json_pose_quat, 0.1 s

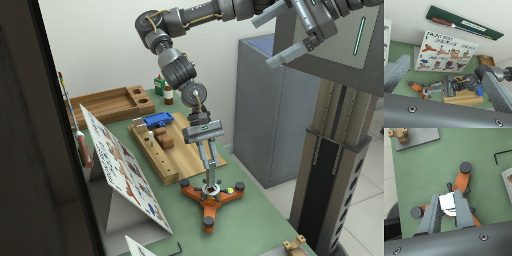R 461 -135 170, 23 55 -81, 92 -38 0, 20. L 484 27 590, 51 -65 -56, -57 -75 34, 110. Base. Camera 1062 406 843, -58 -59 -56, -71 71 -2
{"right": {"position": [0.461, -0.135, 0.170], "rotation": [0.173, -0.791, -0.527, -0.258], "gripper": 0.020}, "left": {"position": [0.484, 0.027, 0.590], "rotation": [0.290, 0.859, -0.208, 0.368], "gripper": 0.110}, "base": [0.000, 0.000, 0.000]}

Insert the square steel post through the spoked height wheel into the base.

{"right": {"position": [0.461, -0.131, 0.167], "rotation": [0.176, -0.785, -0.535, -0.257], "gripper": 0.009}, "left": {"position": [0.482, 0.027, 0.590], "rotation": [0.290, 0.858, -0.209, 0.368]}}
